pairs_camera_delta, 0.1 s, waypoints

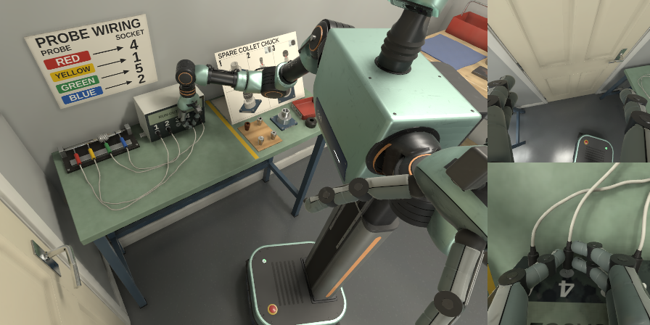R -215 -159 1216, -6 66 75, -78 44 -44, 7, tips 0 -13 144, 12 11 146, -12 11 146. L 107 96 282, -72 62 31, -34 -71 62, 126, tips 0 75 145, 12 -74 147, -12 -74 147. Base. Camera 883, 6 -65 -76

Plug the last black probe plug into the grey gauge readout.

R: position x=-1 y=-2 z=+2 rotation rx=+0.2 ry=+0.3 rz=+0.7 grip=-7 thumb thumb_x=+0 thumb_y=+24 thumb_z=-13 index index_x=+0 index_y=-19 index_z=-9 middle middle_x=+0 middle_y=-18 middle_z=-9 | L: position x=+0 y=-1 z=+0 rotation rx=-0.1 ry=+0.0 rz=+0.0 | base forward=+0 left=+0 turn_left=-0.1
